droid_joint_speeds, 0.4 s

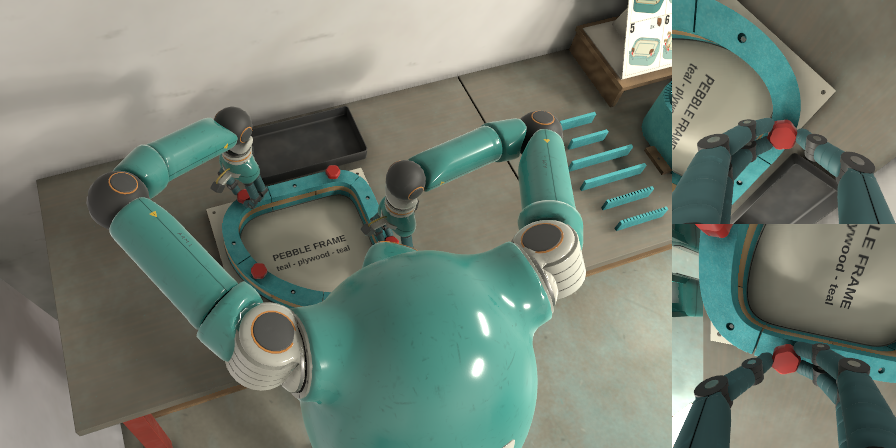R joints 75 48 -66 136 -102 96 -94, 280 -98 100, 1 -1 -100, 96 26 0, 22, tips 0 -19 145, 12 19 146, -12 20 146. L joints 101 55 -98 94 -80 68 93, 494 165 100, 0 -1 -100, 81 58 0, 22, tips 0 20 145, 12 -18 146, -12 -19 146. Torso joints 475. Base. Camera -313 289 1325, 47 -20 -86, -33 -94 4

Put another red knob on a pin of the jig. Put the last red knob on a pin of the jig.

[-0.09, -0.05, 0.12, -0.01, -0.03, 0.12, 2.17, 0.94, 0.000, 0.000, 0.000, 0.000, 0.000, 0.000, 0.000, 0.000, 0.000, -0.03, 0.00, 0.08, 0.01, -0.04, 0.05, -2.16, 0.94, 0.000, 0.000, 0.000, 0.000, 0.000, 0.000, 0.000, 0.000, 0.000, -0.003, 0.000, 0.000, 0.000]
